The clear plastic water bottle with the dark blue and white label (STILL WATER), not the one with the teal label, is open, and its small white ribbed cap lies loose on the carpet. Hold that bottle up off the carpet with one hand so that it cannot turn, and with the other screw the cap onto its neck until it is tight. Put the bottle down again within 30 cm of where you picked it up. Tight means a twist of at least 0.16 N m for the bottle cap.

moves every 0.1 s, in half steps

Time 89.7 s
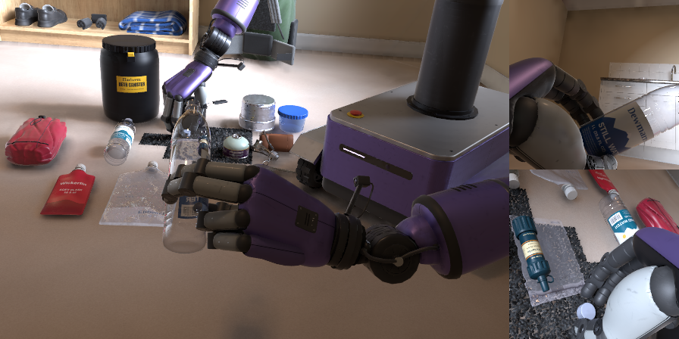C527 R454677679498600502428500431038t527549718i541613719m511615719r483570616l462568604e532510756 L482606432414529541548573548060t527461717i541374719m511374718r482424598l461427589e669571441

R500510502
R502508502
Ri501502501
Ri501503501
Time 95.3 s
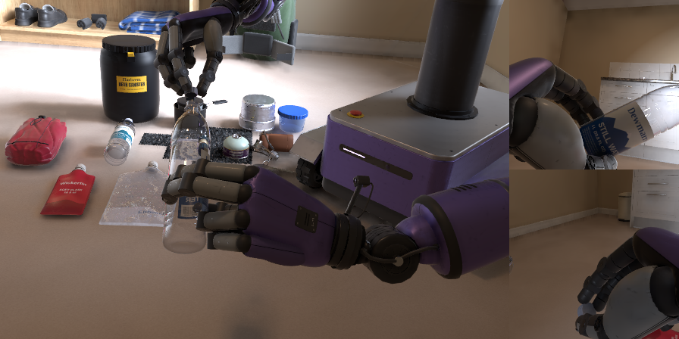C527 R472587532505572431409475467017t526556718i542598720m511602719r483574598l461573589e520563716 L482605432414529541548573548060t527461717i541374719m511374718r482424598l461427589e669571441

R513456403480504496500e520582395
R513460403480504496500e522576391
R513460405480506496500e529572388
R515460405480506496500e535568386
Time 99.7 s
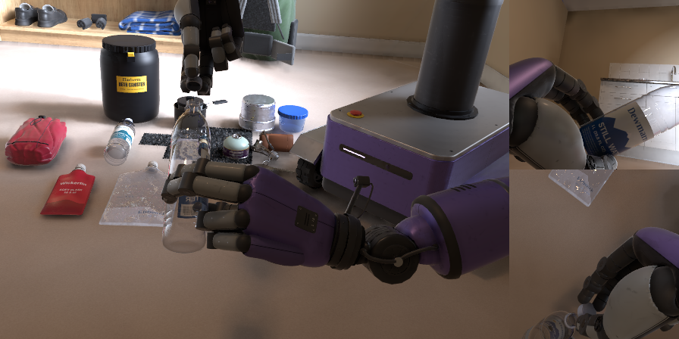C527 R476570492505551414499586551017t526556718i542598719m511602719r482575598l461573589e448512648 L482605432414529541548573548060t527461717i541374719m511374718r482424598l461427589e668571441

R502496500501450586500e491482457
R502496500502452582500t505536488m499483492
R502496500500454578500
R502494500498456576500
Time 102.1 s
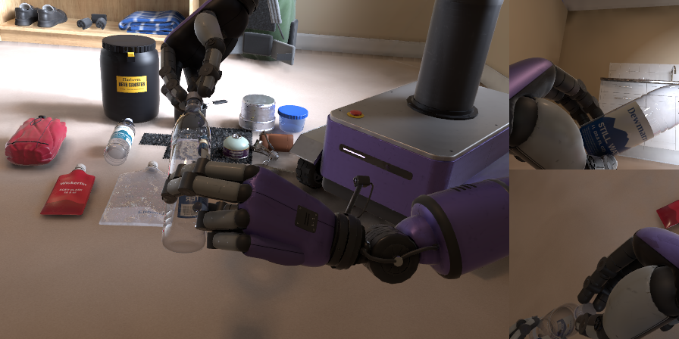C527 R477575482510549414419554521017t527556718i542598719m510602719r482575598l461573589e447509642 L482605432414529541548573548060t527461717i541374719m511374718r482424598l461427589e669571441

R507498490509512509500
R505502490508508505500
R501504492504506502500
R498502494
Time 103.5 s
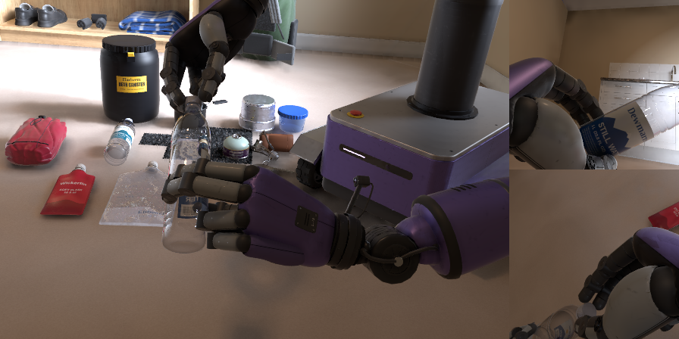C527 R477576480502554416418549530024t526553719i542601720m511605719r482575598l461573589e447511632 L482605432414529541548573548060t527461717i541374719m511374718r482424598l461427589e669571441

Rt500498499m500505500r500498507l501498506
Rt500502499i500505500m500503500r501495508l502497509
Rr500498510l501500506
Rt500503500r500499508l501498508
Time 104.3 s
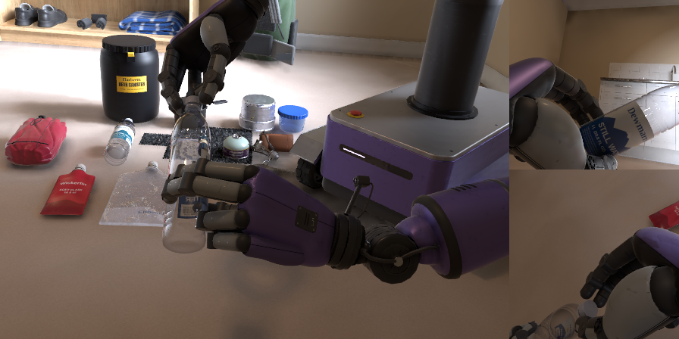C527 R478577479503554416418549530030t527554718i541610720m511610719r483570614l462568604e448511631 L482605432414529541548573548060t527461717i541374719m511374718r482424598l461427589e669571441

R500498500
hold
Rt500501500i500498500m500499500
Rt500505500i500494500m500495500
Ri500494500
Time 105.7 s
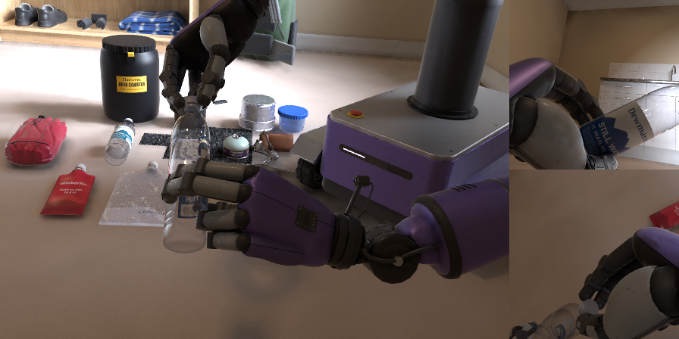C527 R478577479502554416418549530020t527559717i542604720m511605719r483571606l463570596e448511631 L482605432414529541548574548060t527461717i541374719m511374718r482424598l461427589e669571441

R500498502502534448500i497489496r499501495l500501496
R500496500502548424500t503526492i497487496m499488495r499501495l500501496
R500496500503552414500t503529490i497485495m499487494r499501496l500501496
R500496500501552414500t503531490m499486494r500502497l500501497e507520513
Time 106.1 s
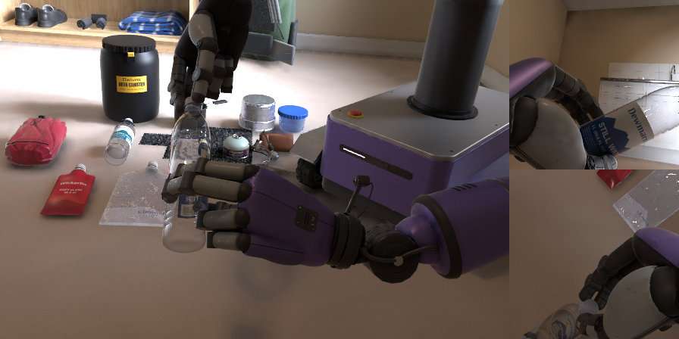C527 R478577479502554416456576548019t527559717i542604720m511605719r483572601l462572592e449514630 L482605432414529541548574548060t527461717i541374719m511374718r482424598l461427589e669571440

R500496498501552414500t503530490i497484494r500502498l500501498
R498498500499550414500r500503499
R498500502499550414500r499503499
R498498502497552413500
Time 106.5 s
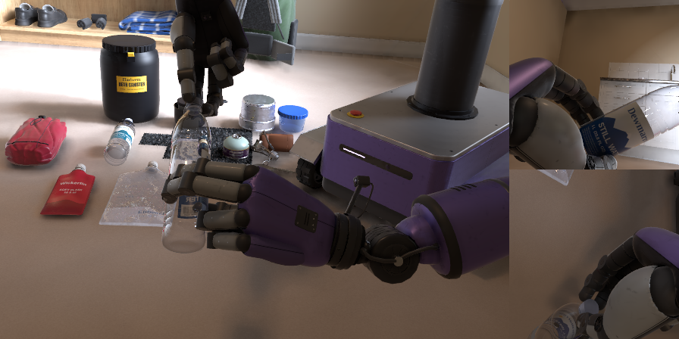C527 R478578479502555417542575551018t527559717i542603719m510605719r483575598l461573589e451520635 L482606432414530541548574548060t527461717i541374719m511373718r482424598l461427589e669571440

R498496500497554413500
R498500502496554415500
R498502502494554415500
R498500502494556415500
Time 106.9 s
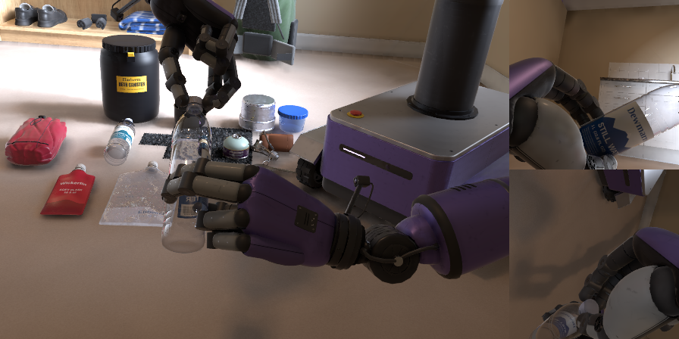C527 R478577479503556417590535526018t527559717i542603719m510605719r482575598l461573589e456532645 L482605432414529541548573548061t527461717i541374719m511373718r482424598l461427589e669571440

R498500504494556417500
R500500502494556417500
R500502502494556419500
R500502502496556419500
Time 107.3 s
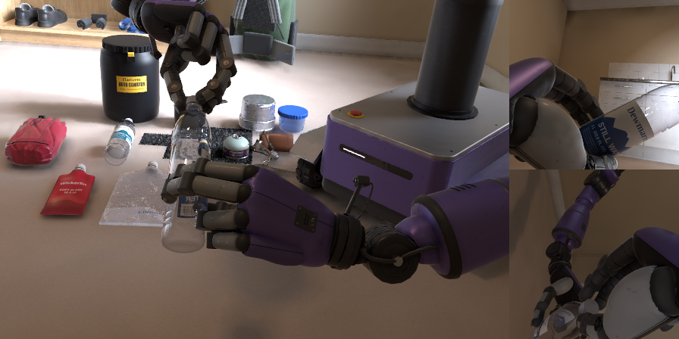C527 R478577478503555417591464480018t527559717i542603719m510604718r482575598l461573589e466546659 L482605432414529541548573548061t527461717i541374719m511374718r482424598l461427589e668571440

R500502504496556419500
R500502504496556421500
R500502504496558419500 Lt502470493m499512496
R502500502496558417500
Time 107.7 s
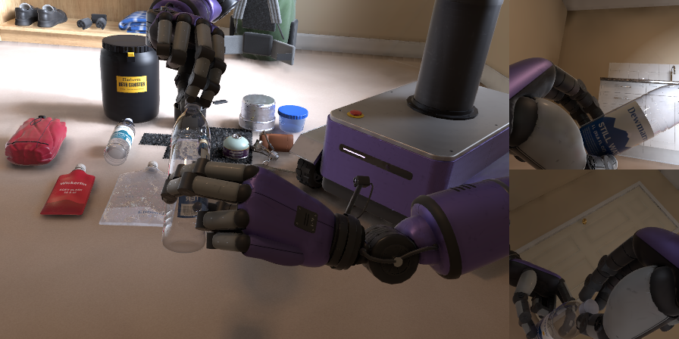C527 R478577479503555416538422450018t527559717i542603719m510604718r482575598l461573589e481559672 L482605432414529541548573548060t528461717i541374719m511374718r482424598l461427589e668571440

R502500502498558420500
R502500500498556422500
R502498500498556424500
R504500500500554424500
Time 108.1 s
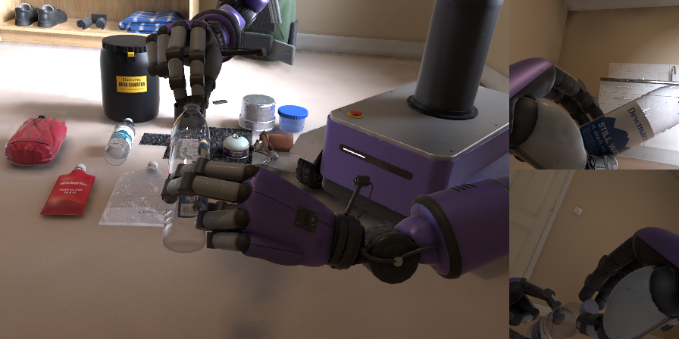C527 R477577478503554416473419447018t527559717i542603719m510604718r482575598l461573589e498571677 L482605432414529541548573548060t527461717i541374719m510374718r482424598l461427589e668571440

R504498500502554426500e608580456
R502498500504552426500
R504500500503550428500
R504498498503546432500
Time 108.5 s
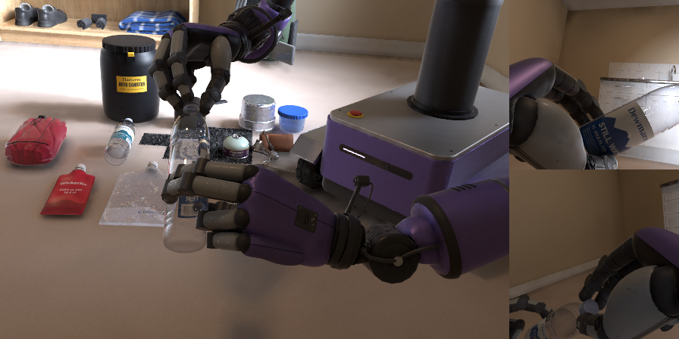C527 R477577479503554416417455468018t527559717i542603719m510605719r482576598l461573589e520586667 L482605432414529541548573548060t527461717i541374719m510374718r482424598l461427589e669571440

R504498498505544436500e566540397
R504498498505544436500e502512400
R502496498505544434500e453492400
R500496498507544428500e422474394
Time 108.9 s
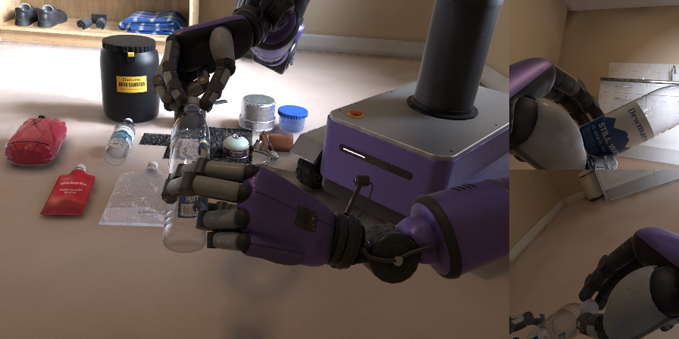C527 R478577478501552414401510505018t527559717i542603719m510605719r482576598l461573589e527592647 L482605432414529541548574548060t527461717i541374719m510374718r482424598l461427589e669571440

R500498498508544424500e402460390
R500496498508544420500e396448390
R500498500510544417500e408446393
R500494500509536429500e449460402
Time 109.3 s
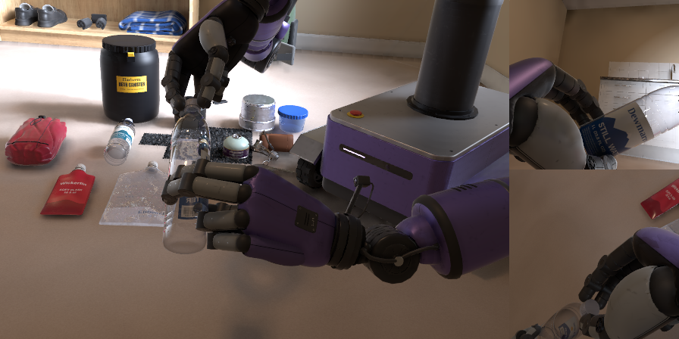C527 R478578478500551414432563537018t520560716i542602719m510606719r482576598l461573589e511584627 L482606432414530541548573548060t526461717i541374719m510374718r482424598l461427589e669571440

R500492502509516461500t511529490m500484493
hold
Rt514530490 L502498500
R502498502
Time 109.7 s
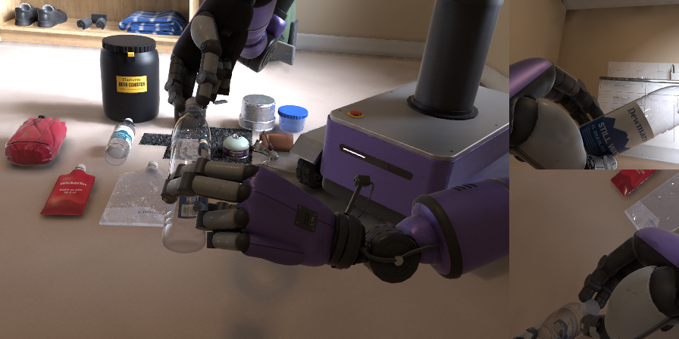C527 R478577478503554416447572544018t520560716i542601719m511607719r482576598l461573589e509582619 L482605432414530541548573548060t526461717i541374719m510374718r482424598l461427589e669571440

R502498502502500500500 Lt501482497i499510498m500507498
Lt500497500i500502500m500501500l500500501
Rt515530490 Lt500501500i500499500m500499500l500500501
Lt500502500i500498500m500498500l501500500
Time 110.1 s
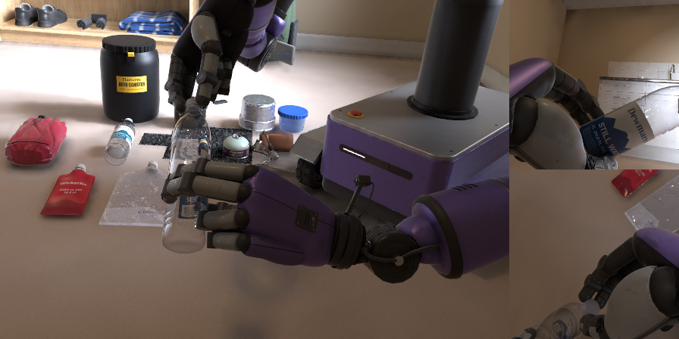C527 R478578478503554416446571545018t522560717i542602719m511606719r482576598l461573589e508581619 L482605432414530541548573548065t527463718i541373719m511372719r482424598l461427589e669571440

L500498500t500502500i500497500m500497500l501500500
Lt500507500i500494500m500494500r500501502l501501502
Rt502531489i495482494m500489495 Lt500512500i500491500m500491500r500500506l500500505
Rt500526491i496484495m500492496r500500499 Lt500512500m500494501r500502508l501502507
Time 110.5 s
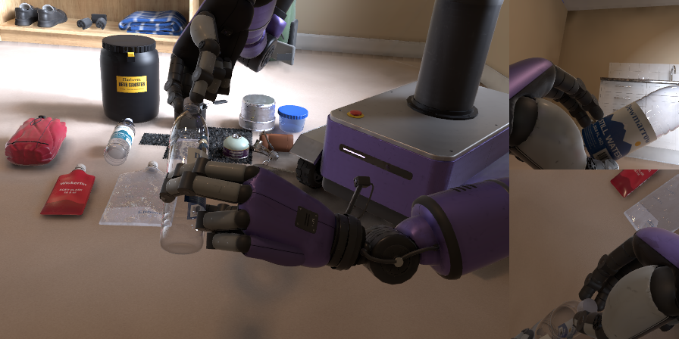C527 R478578478503554416447572545018t533559717i542605719m511602718r482576598l461573589e508581619 L482606432414529541548573548078t527471717i541366719m511365718r482425601l461428592e669571440

Rt499521494i497486496m500495498 Lt500509500i500496500r501506508l502503510
Rt498521493 Lt500502500r500504509
L510494497t500497500r500502508l501500503
L531486486r500500504l501500503
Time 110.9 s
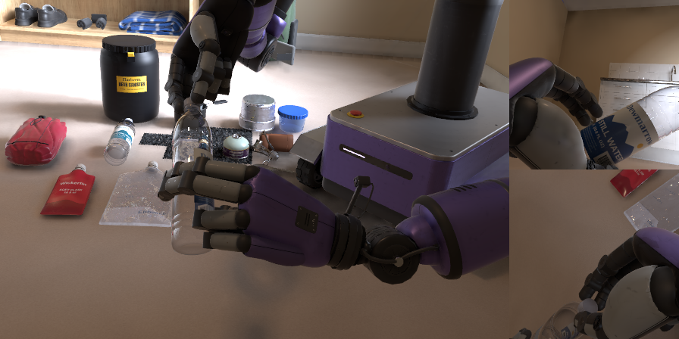C527 R478578478503554416447572545019t531559717i542605720m511603718r482575598l461573589e508581619 L482605432414529541548573548088t527477717i541363719m511362719r483430612l462430601e669571440

L552480476m500499500r500500503
Rt499520494m500493497 L564478473
L568480477l501501501
L572480477
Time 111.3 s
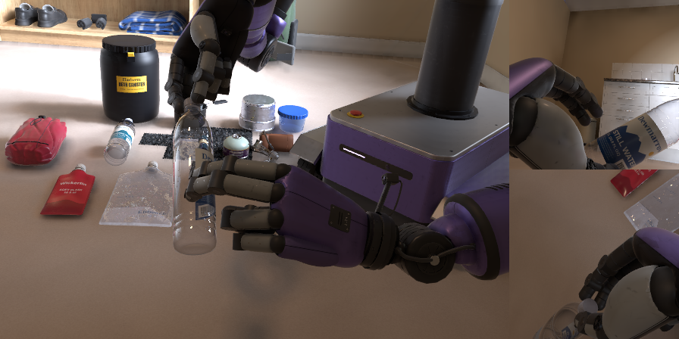C527 R478578478503554416447572545019t530559717i542605720m511604718r482575598l461573589e508581619 L495601426413530540548573549087t527475718i541362719m511362719r483430615l463431604e683570436

R495498518502498502500 L580478478
R484498557508490507500t499521494i497486495 L588478479
R473498592513482509500t499522493m500492497e456488577 L592478481
R468500604515480509500t499526492i497484495m500490496e449480592 L594478479
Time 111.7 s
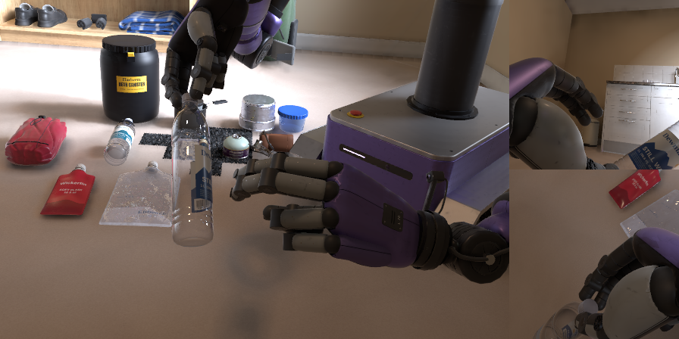C527 R475578489506559420441567545019t529559717i542604720m511604718r482575598l461573589e504580628 L513597421413531539548573549087t527475718i541362719m511362719r483430615l463431604e702566432

R468502604517480509500t500529490i496483494m500489495e453478591 L594480479
R470502604517480511500t501530490m500488495e457474591 L594480481
R470502604517478511500e459470593 L579482484
R468502602517480509500e461466593 L543490491
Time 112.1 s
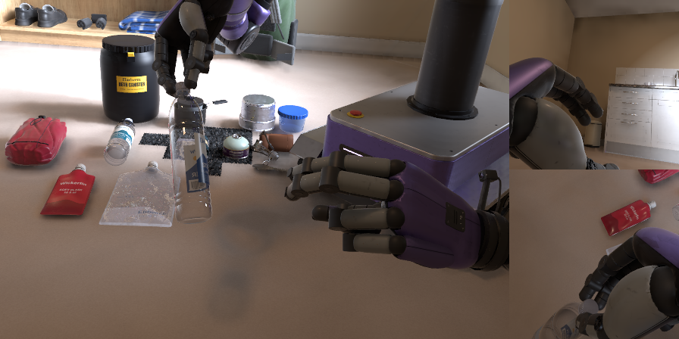C527 R469579509511568427430558543019t528559717i542604720m511604719r482575598l461573589e494575649 L531593417413531539548573549087t527475718i541362719m511362719r483430615l463431604e720560430

R468502602517480509500e465462594 L510498499
R470502604519480511500e469458594 L498500502
R470500604517480511500e473454596
R472502604517482511500e476448599
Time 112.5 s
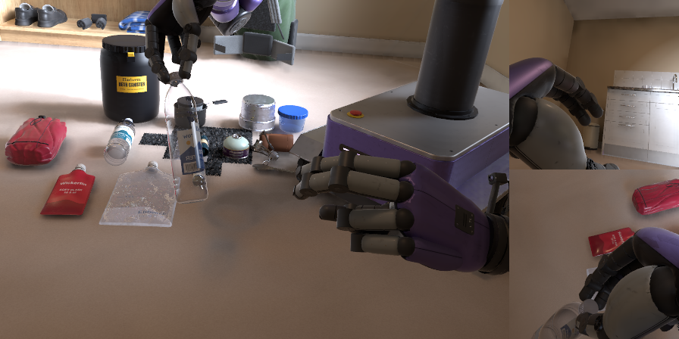C527 R462581535516578439419545537019t528559717i542604720m511604719r482575598l461573589e488566672 L534592416413529541547574548087t527475718i541362719m511362719r483430615l463431604e720559430

R470504604519482511500e480442599 L502500502
R470502604519482511500e485436597
R472500602517480509500e489432597
R472504602517482509500e493426596
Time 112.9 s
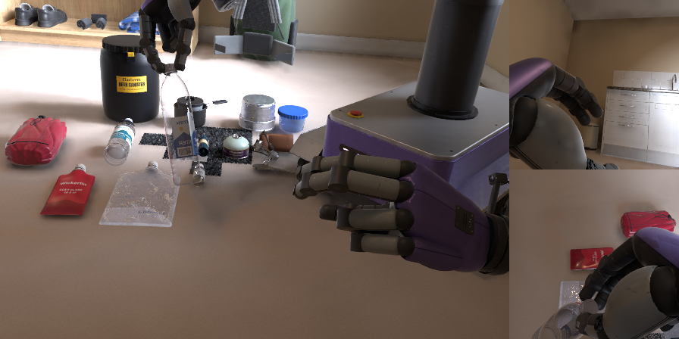C527 R456582558517586452410534529019t528559717i542604720m511604719r482575598l461573589e485551696 L534592417414529541548573548087t527475718i541362719m511362719r483430615l463431604e720559429

R472502600517484511500
R475500592517484511500
R477504587515486509500
R480504577515488509500
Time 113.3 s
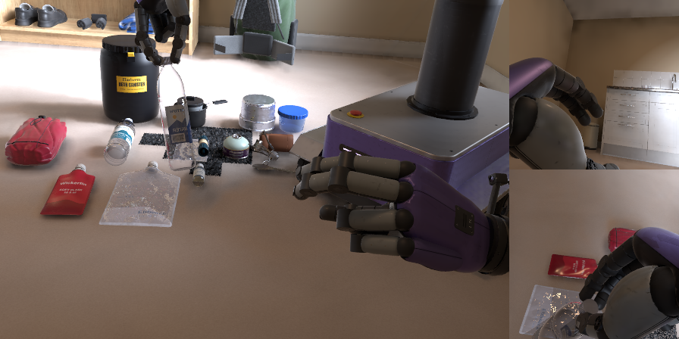C527 R450583578516592463405525519019t527559717i542604720m511604719r482575598l461573589e487531719 L534593417414529541548573548087t527475718i541362719m511362719r483430615l463431604e720559429

R483502569513490509500
R483502565513492509500e518484527
R483502567514490507500e541528519
R485506571514490507500e557554514
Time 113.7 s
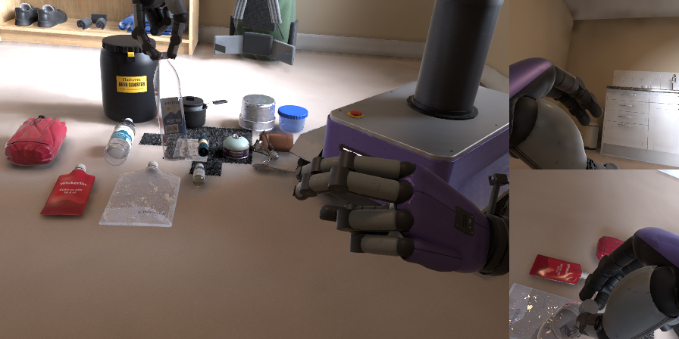C527 R446584593514595472402518511019t527559717i542604720m511604719r482575598l461573589e494525730 L534593417414529541548573548087t527475718i541362719m511362719r483430615l463431604e720559429

R482506573513490509500e563560511
R482506581515488511500t501530490e574568506
R479506591519484511500e584576500
R476508599519484511500e577548510
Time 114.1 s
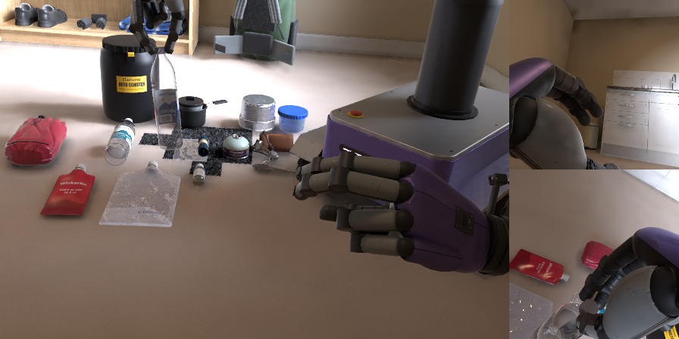C527 R442585609511598481401511503019t527559717i541604720m511604719r482575598l461573589e516539735 L534593417414529541548573548087t527475718i541362719m511362719r483430615l463431604e720559429

R474510598519486511500
R477516597517486511500
R479522591515488511500
R482532583513490509500
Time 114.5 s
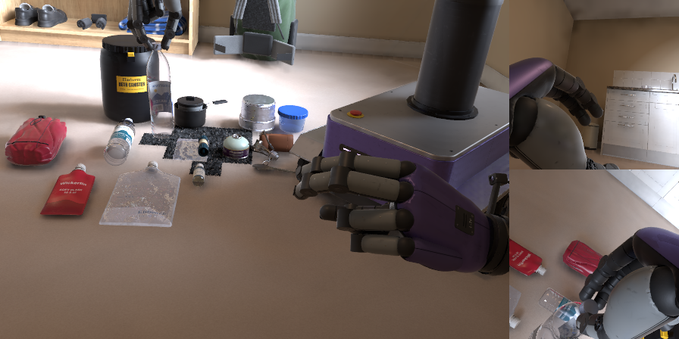C527 R435588633504600494401503489019t527559717i541604720m511604719r482575598l461573589e533538744 L534592417414529541548574548087t527475718i541362719m511362719r483430615l463431604e720559429

R484540573512494507500
R487546561508498507500
R490550547504498504500e528502506
R494552532e514504501
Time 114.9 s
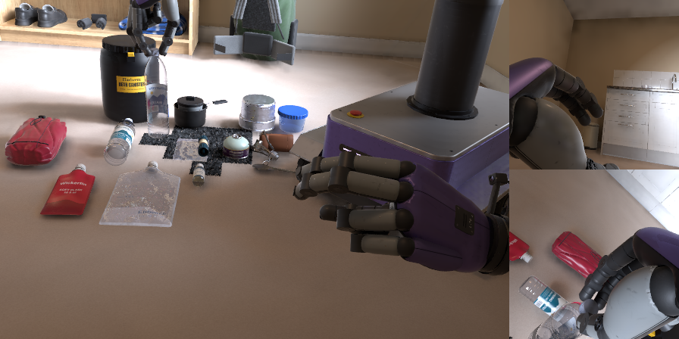C527 R432597647501600499401501483019t526559717i541604720m511604719r482575598l461573589e544536748 L534592417414529541548573548087t527475718i541362719m511362719r483430615l463431604e720559429

R497550518502502502500
R502534506502502504500
hold
hold
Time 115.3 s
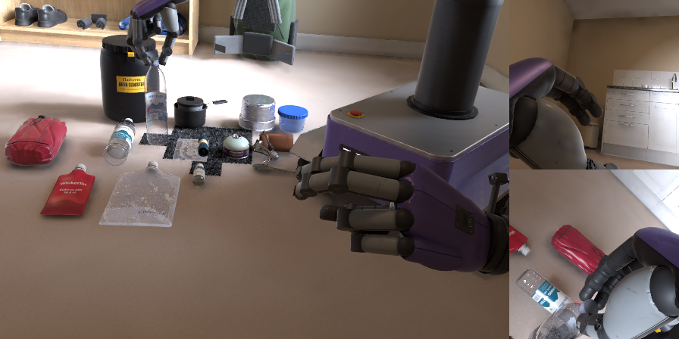C527 R431605649500600501401500483019t526559717i541604720m511604719r482575598l461573589e547537748 L534592417414529541548573548087t527475718i541362719m511362719r483430615l463431604e720559429

hold
hold
R500500500
hold
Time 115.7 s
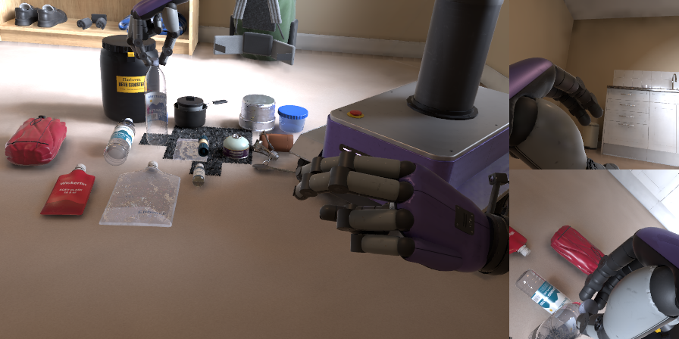C527 R431605649500600501401500484019t526559717i541604720m511604719r482575598l461573589e547538747 L534593417414529541548573548087t527475718i541362719m511362719r483430615l463431604e720559429

L500500502
hold
hold
hold
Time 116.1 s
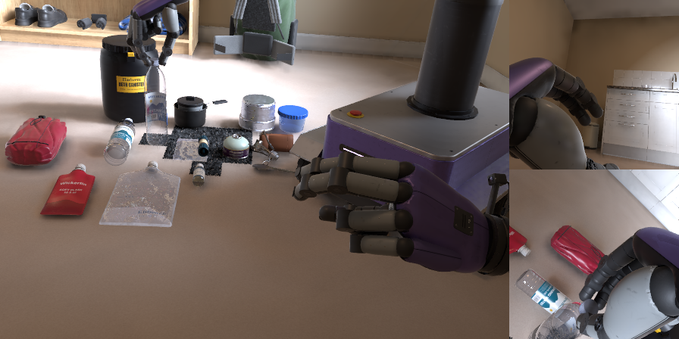C527 R431605649500600501401500484019t526559717i541604720m511604719r482575598l461573589e547538747 L534593417414529541548573548087t527475718i541362719m511362719r483430615l463431604e720559429

R502502500498500500500
R502508502496500502500
R502512502
R502512502498500504500
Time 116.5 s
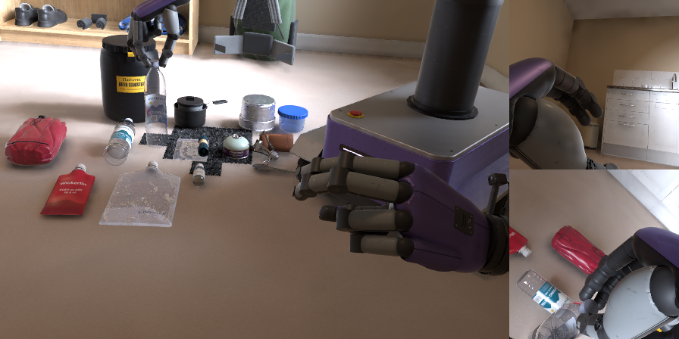C527 R431606649499600499401499484019t526559717i541604720m511604719r482575598l461573589e549539747 L534593417414529541548573548087t527475718i541362719m511362719r483430615l463431604e720559429

R502510500496500504500
R502508502
R502504502498500502500
hold
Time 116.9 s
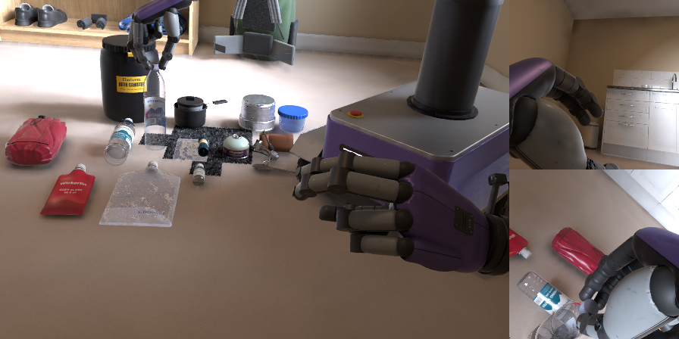C527 R431608649497600497401497484019t526559717i541604720m511604719r482575598l461573589e552540747 L534593417414529541548573548087t527475718i541362719m511362719r483430615l463431604e720559429

hold
R500502500
Rt502523493i498487496m500490496
Rt501508498i499496499m500497499
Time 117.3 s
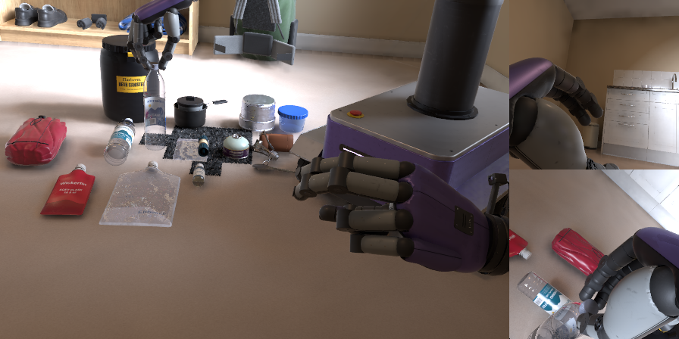C527 R431608649497600497401497484019t526559717i542604720m511604719r482575598l461573589e552540747 L534593417414529541548573548087t527475718i541362719m511362719r483430615l463431604e720559429

R502502502t500499500i500501500m500501500l500500501
Rt500498500i499502500m500502500l500500501
Rt500497500i499503500m500503500l501500500
Rt500496500i500504500m500504500l501500500
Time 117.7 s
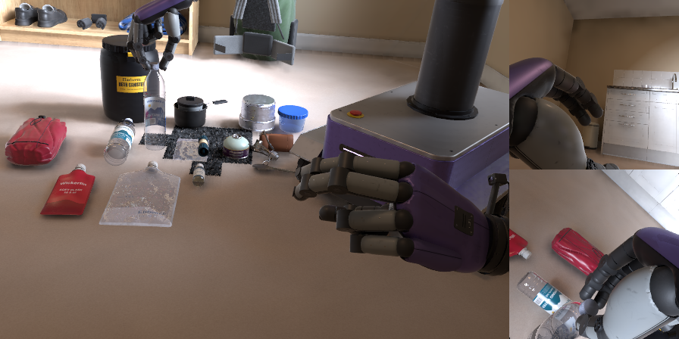C527 R431609649497600497401497484025t526556717i541607720m511607719r482575598l461573589e553540747 L534593417414529541548573548087t527475718i541362719m511362719r483430615l463431604e720559429

Rt500489500i500512500m500511500r500497507l501497506
Rt500491500i500509500m500509500r500498506l501498505
Rt500495500r500497511l502497510
Rm500501500r500499507l501499506
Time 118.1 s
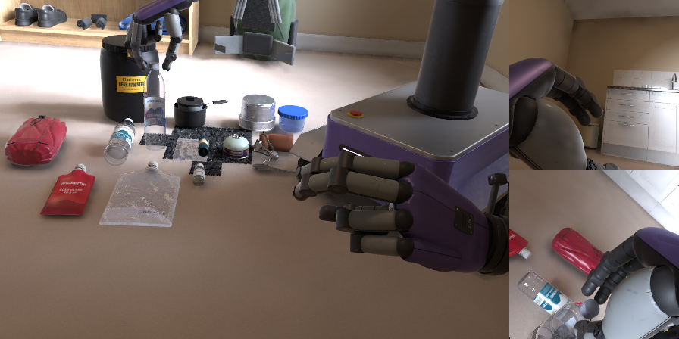C527 R431609649497600497401497484044t526546717i541617720m511617719r483573604l461570594e553540747 L534593417414529541548573548087t527475718i541362719m511362719r483430615l463431604e720559429

R500494500r500500506l500500505
R500478500r500500504l501500503
R500458502r500500504l501499504
R498446506r500499503l501500502
